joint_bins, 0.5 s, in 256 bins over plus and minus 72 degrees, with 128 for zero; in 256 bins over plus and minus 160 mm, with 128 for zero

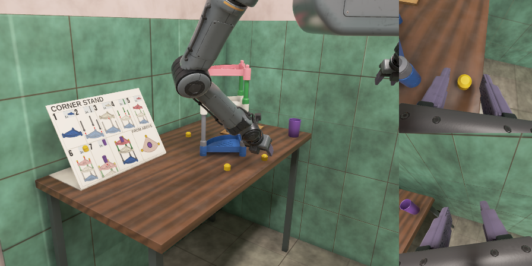R joints 83 75 -114 111 -13 -45 -67, 562 -431 1038, 76 -20 -62, -26 -97 0, 48. L joints 30 26 -79 69 4 -13 -130, 525 56 764, 61 -47 -64, -62 -79 0, 50. Torso joints 622. Base. Camera -702 424 1245, 95 -8 -31, -8 -100 1

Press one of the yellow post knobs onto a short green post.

128 128 128 128 128 128 128 131 129 121 127 114 128 135 128 137 128 128 128 128
